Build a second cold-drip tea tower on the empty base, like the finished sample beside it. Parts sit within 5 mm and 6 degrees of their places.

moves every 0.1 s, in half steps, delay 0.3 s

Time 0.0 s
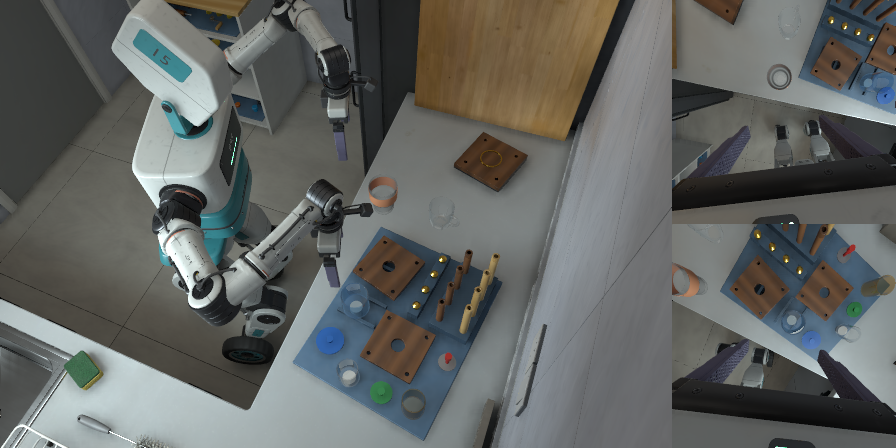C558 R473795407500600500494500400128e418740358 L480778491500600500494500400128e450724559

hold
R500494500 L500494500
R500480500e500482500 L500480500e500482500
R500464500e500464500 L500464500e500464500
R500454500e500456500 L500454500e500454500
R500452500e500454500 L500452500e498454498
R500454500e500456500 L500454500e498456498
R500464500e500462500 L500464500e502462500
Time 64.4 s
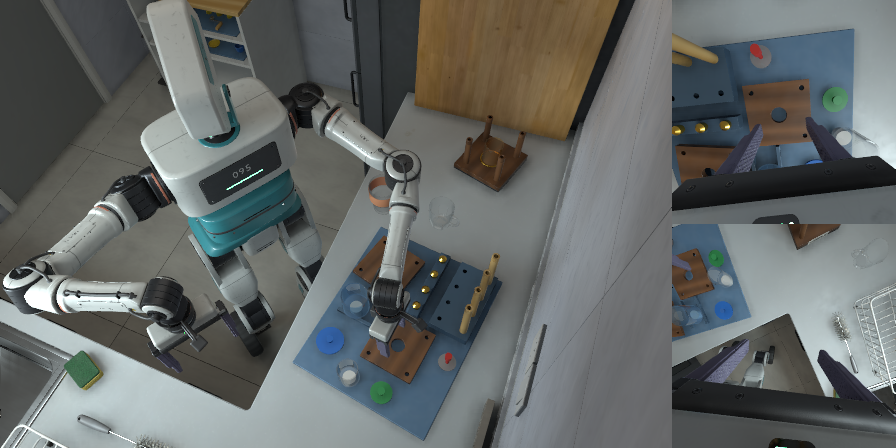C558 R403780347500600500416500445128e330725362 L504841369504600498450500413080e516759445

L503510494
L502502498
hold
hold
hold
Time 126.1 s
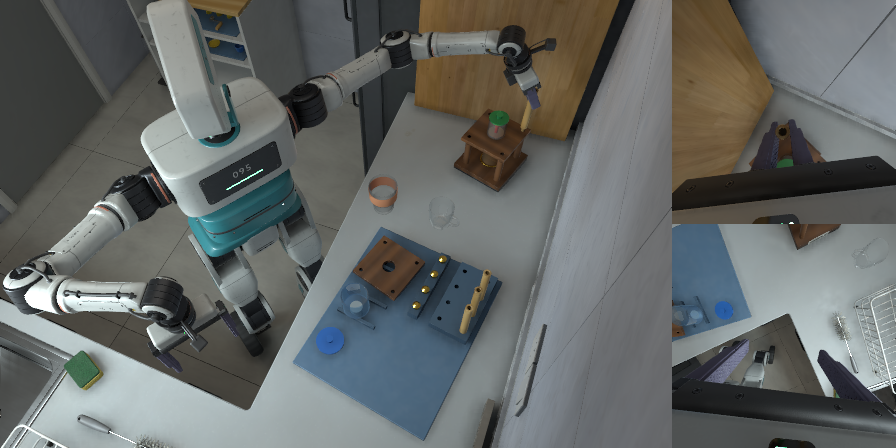C558 R403780347500600500416500445128e330725362 L617795529541591507518500402019e519751545

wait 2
L502502498
L502504498
L502510498
L500518500
L500522500
L500520500
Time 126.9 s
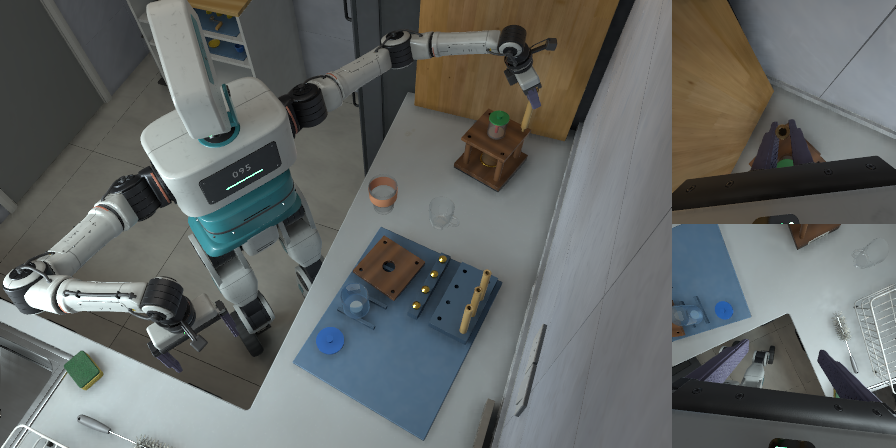C558 R403780347500600500416500445128e330725362 L617795529541591507518500402019e519751544

L500512500
hold
hold
hold
L500502502500500502517
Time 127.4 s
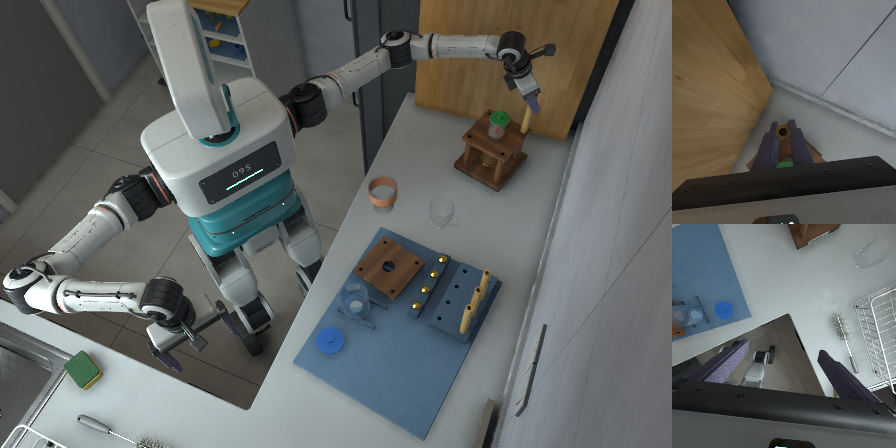C558 R403780347500600500416500445128e330725362 L617800529541591507518500402019e519751545

hold
hold
L500502500
hold
hold
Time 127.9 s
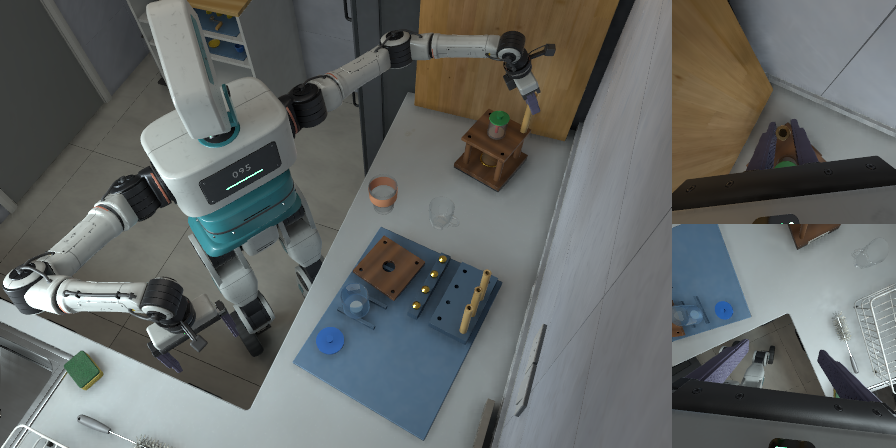C558 R403780347500600500416500445128e330725362 L617800529541591507518500402035e519751545

L496490499
L490476498
L480454497
L470432495
L464428486500502500506
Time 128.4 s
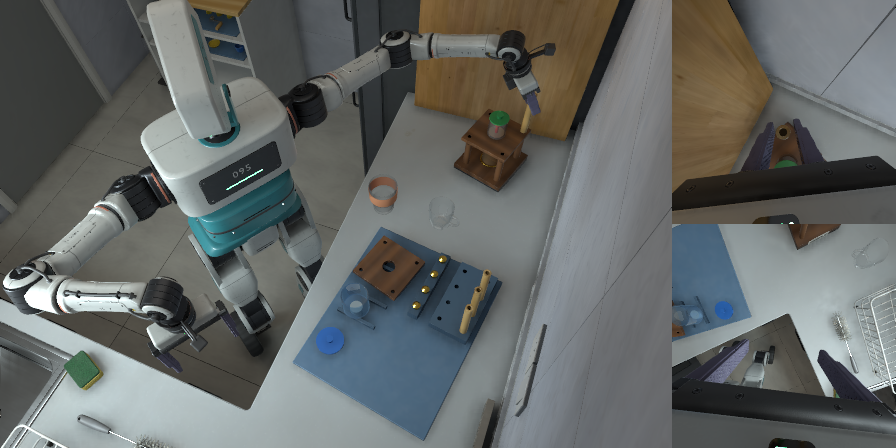C558 R403780347500600500416500445128e330725362 L617799529540591507518500402036e519751545

L462442474502504500500e496506501
L459466451502508500500
L457488424500514500500
L454502408500520502500
L453510399500522502500
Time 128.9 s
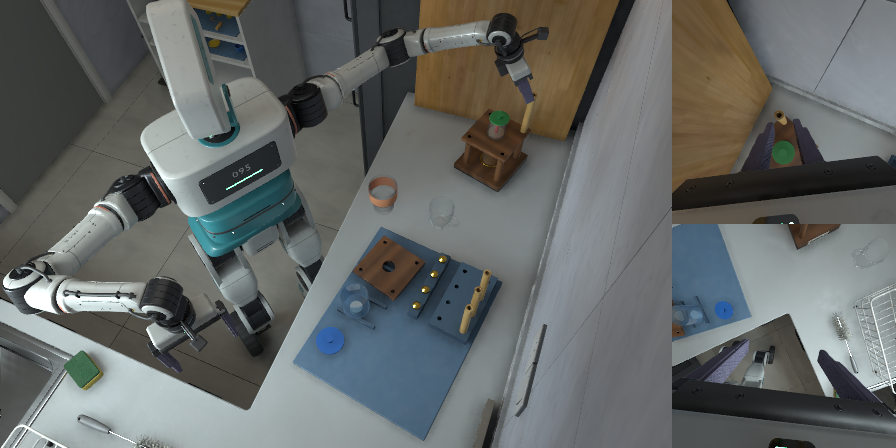C558 R403780347500600500416500445128e330725362 L608782524541591507515500401036e517751547

L454516395500524502500
L456516396500526502500
L458516396498528502500
L458518394498532502500
L458520394500532502500
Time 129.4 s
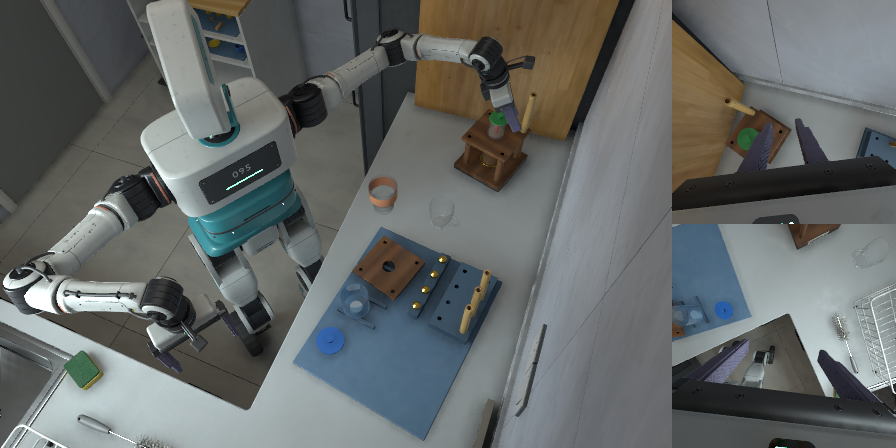C558 R403780347500600500416500445128e330725362 L595784498542591499496501400042e517751547

L458520394500532502500
L458520396498532502500
L460520396498534500500
L460522396498534500500
L460524394500534500500
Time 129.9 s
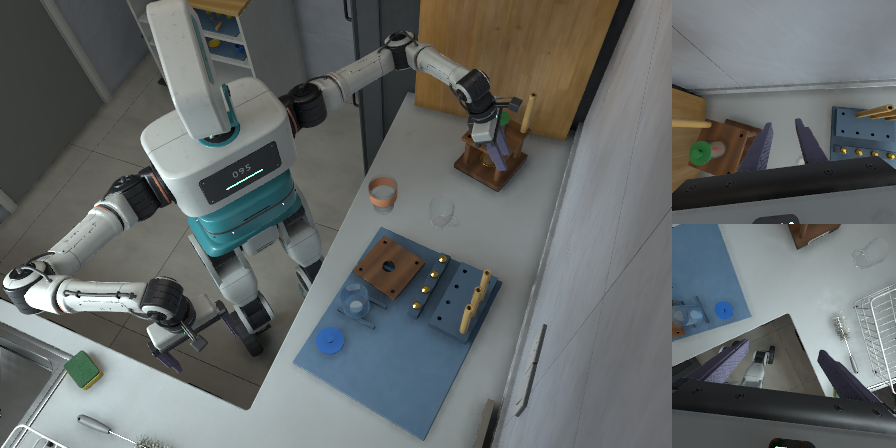C558 R403780347500600500416500445128e330725362 L584789469539591487467501406042e522749541

L462526395500532500500
Re500500500 L464526397498530500500e525488447
L463530399498530500500
L466530397498528500500
L469540400498526500500
